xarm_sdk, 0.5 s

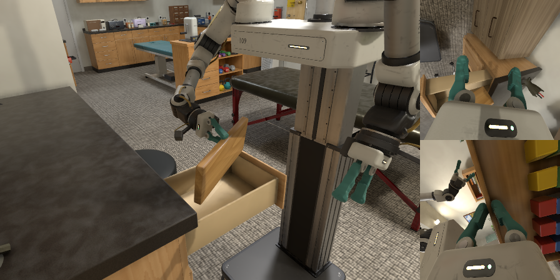R 308 -27 1026, -12 96 -27, 3 -27 -96, 6. L 301 340 1048, 50 0 -86, 86 0 50, 71. Camera 724 516 1370, -50 -73 -45, -81 58 -4
right.set_servo_cartesian([308.2, -27.2, 1025.5, -105.6, 0.3, 6.8])
right.set_gripper_position(71)
left.set_servo_cartesian([300.5, 339.9, 1048.5, 149.8, 0.0, 89.9])
left.set_gripper_position(844)

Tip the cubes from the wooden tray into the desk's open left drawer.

right.set_servo_cartesian([314.7, -31.3, 1022.2, -91.9, 4.5, 7.4])
right.set_gripper_position(0)
left.set_servo_cartesian([300.4, 339.9, 1048.5, 149.8, 0.0, 89.9])
